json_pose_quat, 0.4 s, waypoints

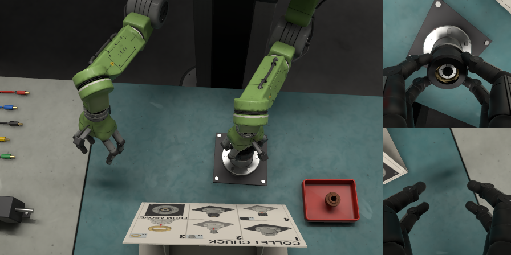R 525 -275 1024, 34 -6 -94, -24 -97 -3, 60, tips 19 -38 146, 18 38 147, -18 38 146, -18 -38 147. L 425 105 969, -1 0 -100, 64 -77 0, 39, tips 22 26 146, 18 -29 146, -18 -26 146, -18 27 146. Base. Camera 858 82 2175, -36 -10 -93, -19 98 -3
{"right": {"position": [0.525, -0.275, 1.024], "rotation": [0.008, 0.977, -0.120, 0.174], "gripper": 0.060, "thumb": [0.019, -0.038, 0.146], "index": [0.018, 0.038, 0.147], "middle": [-0.018, 0.038, 0.146], "ring": [-0.018, -0.038, 0.147]}, "left": {"position": [0.425, 0.105, 0.969], "rotation": [0.001, -0.941, -0.338, 0.002], "gripper": 0.039, "thumb": [0.022, 0.026, 0.146], "index": [0.018, -0.029, 0.146], "middle": [-0.018, -0.026, 0.146], "ring": [-0.018, 0.027, 0.146]}, "base": [0.000, 0.000, 0.000]}

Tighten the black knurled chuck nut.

{"right": {"rotation": [0.007, 0.978, -0.116, 0.174], "gripper": 0.061, "thumb": [0.019, -0.039, 0.146], "middle": [-0.018, 0.039, 0.146]}, "left": {"position": [0.426, 0.105, 0.970], "rotation": [0.001, -0.948, -0.318, 0.003], "gripper": 0.044, "thumb": [0.021, 0.030, 0.146], "index": [0.018, -0.031, 0.147], "middle": [-0.018, -0.029, 0.146], "ring": [-0.018, 0.030, 0.146]}}
